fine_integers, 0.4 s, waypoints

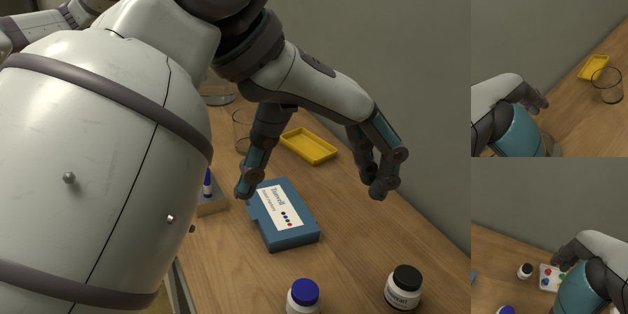R 740 -283 277, 0 0 -100, 100 0 0, 119, tips 21 -14 152, 30 130 154, 6 130 155. L 594 360 202, 0 0 -100, -100 0 0, 119, tips 22 14 152, 30 -130 154, 6 -130 154. Base. Camera 634 -616 556, 6 81 -58, 100 -9 -2
73958,-28266,27714,-22208,-22214,41,11900,2126,-1353,15192,2996,12958,15361,573,13026,15452,59410,35955,20193,22196,-22199,-8,11900,2152,1369,15189,2990,-12969,15357,579,-13018,15447,0,0,0

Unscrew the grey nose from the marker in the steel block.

73895,-28301,27711,-22211,-22220,9,11900,2125,-1353,15192,2996,12954,15362,572,13023,15453,59356,35909,20236,22216,-22211,0,11900,2152,1369,15189,2990,-12969,15357,579,-13018,15447,-10144,-4208,1
